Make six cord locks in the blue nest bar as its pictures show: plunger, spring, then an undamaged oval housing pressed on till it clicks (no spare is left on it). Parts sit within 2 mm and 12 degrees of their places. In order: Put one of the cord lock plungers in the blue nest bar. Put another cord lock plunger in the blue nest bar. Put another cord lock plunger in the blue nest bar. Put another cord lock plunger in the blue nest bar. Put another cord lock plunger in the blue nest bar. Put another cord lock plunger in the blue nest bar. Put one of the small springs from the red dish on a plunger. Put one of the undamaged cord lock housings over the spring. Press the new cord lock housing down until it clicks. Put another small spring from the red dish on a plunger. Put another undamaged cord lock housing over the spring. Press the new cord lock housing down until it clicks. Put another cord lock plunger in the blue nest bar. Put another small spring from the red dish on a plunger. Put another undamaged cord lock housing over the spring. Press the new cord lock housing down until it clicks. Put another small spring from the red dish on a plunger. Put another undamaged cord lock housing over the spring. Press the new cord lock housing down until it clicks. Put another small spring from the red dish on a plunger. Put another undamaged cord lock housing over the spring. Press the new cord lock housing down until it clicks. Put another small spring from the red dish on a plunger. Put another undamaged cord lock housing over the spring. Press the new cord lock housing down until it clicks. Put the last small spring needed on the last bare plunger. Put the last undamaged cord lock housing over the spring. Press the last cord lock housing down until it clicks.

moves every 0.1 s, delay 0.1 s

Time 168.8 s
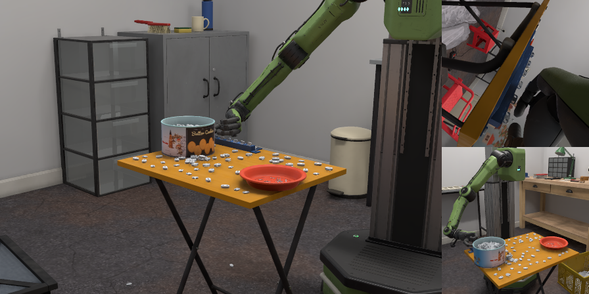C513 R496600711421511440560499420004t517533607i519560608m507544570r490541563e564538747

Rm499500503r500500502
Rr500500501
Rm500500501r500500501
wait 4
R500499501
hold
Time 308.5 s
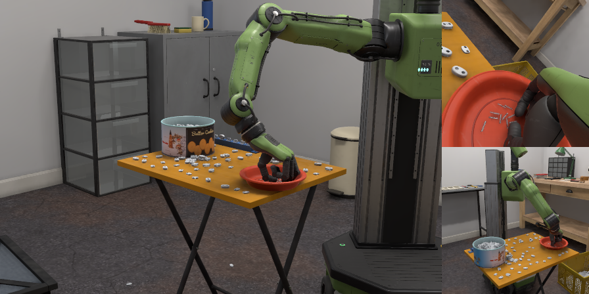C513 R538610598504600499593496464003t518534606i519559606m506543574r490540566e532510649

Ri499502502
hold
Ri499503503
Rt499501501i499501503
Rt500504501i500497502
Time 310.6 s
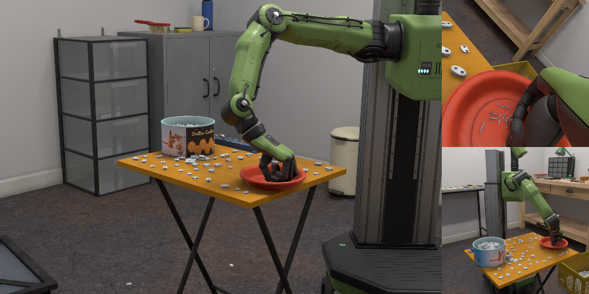C513 R538609598504600499593496464000t517540606i520552606m506544568r490542560e532511649

Rm500501498r500500498
hold
Rt500503499m500500499r500501499
Rm500500499
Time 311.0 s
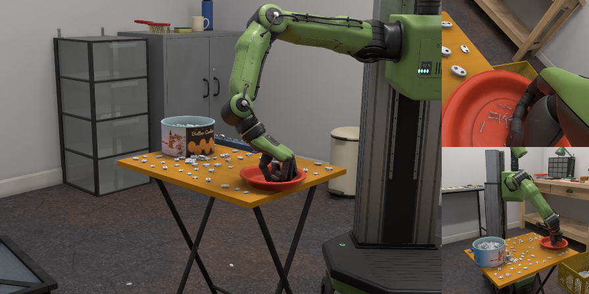C513 R538610598504600499593496464000t518540606i520552606m506545566r490542558e532511649

hold
hold
R500500500500500500500
hold
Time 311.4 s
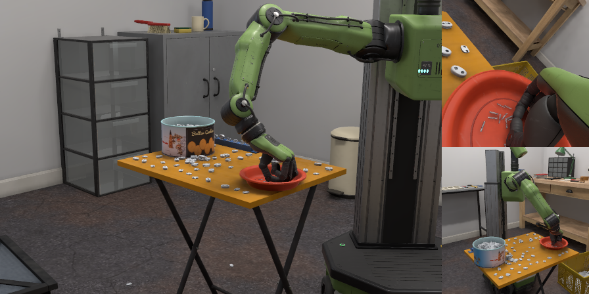C513 R538609598504600499593496464000t518540606i520552606m506545565r490542558e532511649

R500501500i500498500
hold
R500500500500500500500
hold
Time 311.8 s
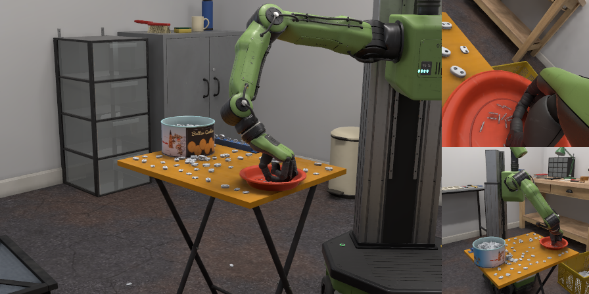C513 R538609598504600499593496464000t518540606i519552606m506545565r490542558e532511649

hold
Rt500503498
hold
Ri500499500
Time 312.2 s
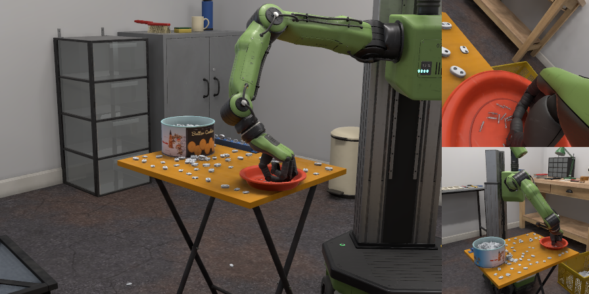C513 R538609598504600499593496464000t517540606i519552607m506545565r490542558e532511649

Rt500499500i499503501m500499503r500499503
Rt500494500i499508501m500499504r500498507
Rt500493501i499509501m500499508r500498507
Ri499508501r500499505
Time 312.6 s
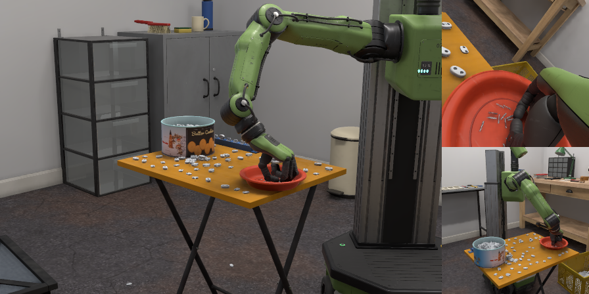C513 R538609598504600499593496464000t517537606i519556607m506543568r490541563e532511649

Ri499505501m500500505
Rt500499500i499502501
Ri500499500
Ri500499500
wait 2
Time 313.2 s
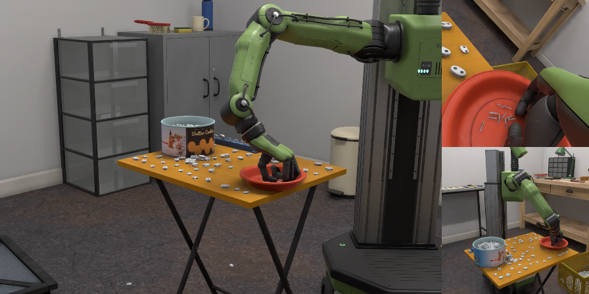C513 R538609598504600499593496464005t517533606i518562608m506543575r490540566e532511649

Rt500504500i500495500
hold
Ri500495500
Ri501495500
Ri501495500
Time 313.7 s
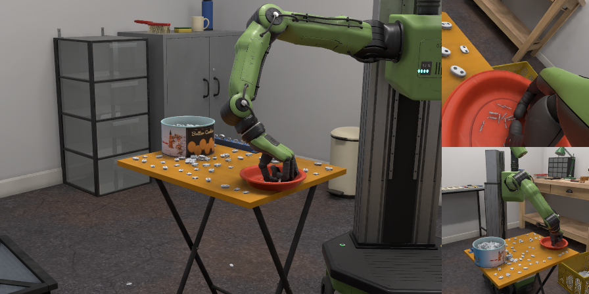C513 R538609598504600499593496464000t517537606i518557608m506543575r490540566e532511649

Rt500502500i500495500
Rt500502500i500497499
Rt500504500
Rt500504500
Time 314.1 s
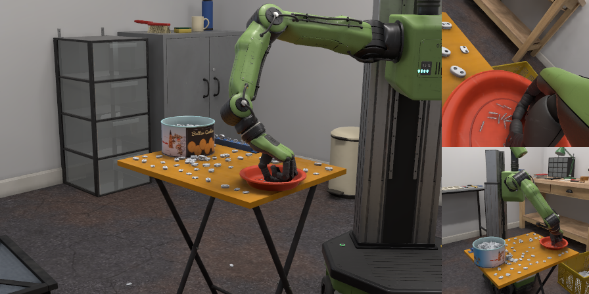C513 R538609598504600499593496464000t517539607i519552608m507543575r490540566e532511649

Rt500500499
Rt501502498i501496498m500500498r500500498
Rm500500497r500500497
Rm500500497r500500497
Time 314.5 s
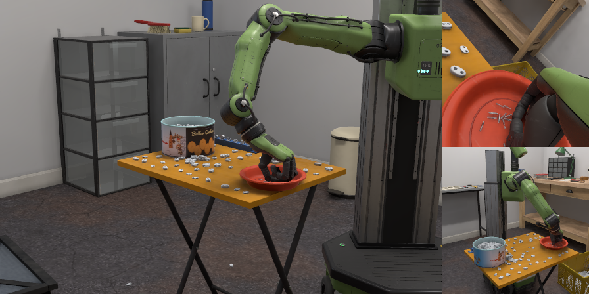C513 R538609598504600499593496464000t517540606i519551608m507543573r490540565e532511649

Rm500500497r500500497
Rm500500497r500500497
Rm500500497
Rm500500497r500501498
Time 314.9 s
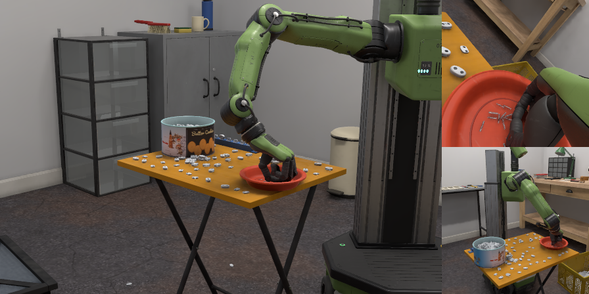C513 R538609598504600499593496464000t517540606i520551607m507543570r490540561e532511649

Rm500501498
hold
Ri500498499
Rt500499500i499502500m500500503r500500502
Rt500495500i499508500m500499505r500499505
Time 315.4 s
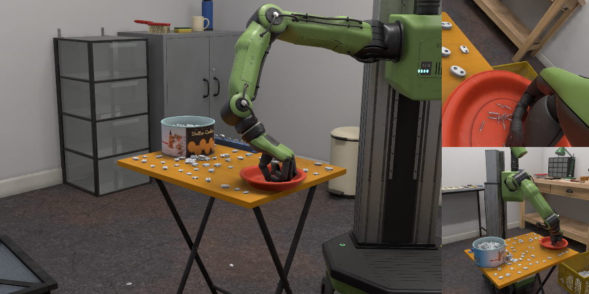C513 R538609598504600499593496464000t517540606i519551607m507544567r490541560e532511649

Rt500494501i499509500m500501504r500499506
Rt500495500m500500502
Rm500500502
Rt500499500
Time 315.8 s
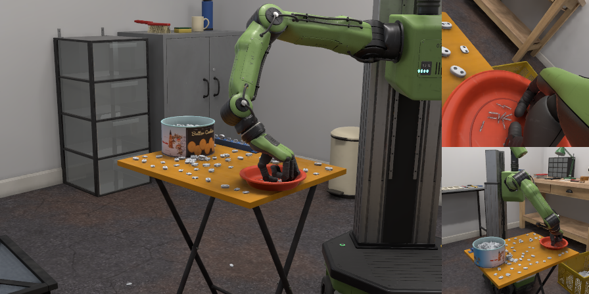C513 R538609598504600499593496464003t517534606i518560608m507544572r490540566e532511649

Rm499500502
hold
Rm500500501
hold
hold
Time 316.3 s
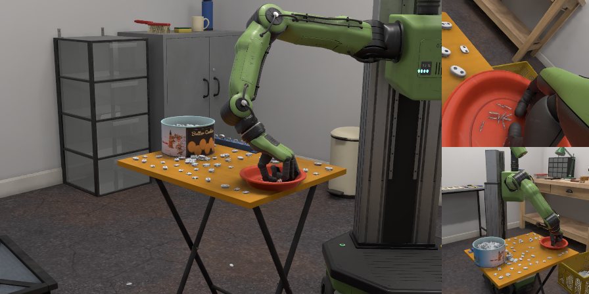C513 R538609598504600499593496464004t517533606i518560608m506544574r490540566e532511649

R500497500
R500490500e500490500
R500482500e500482500
R501478500e500478500
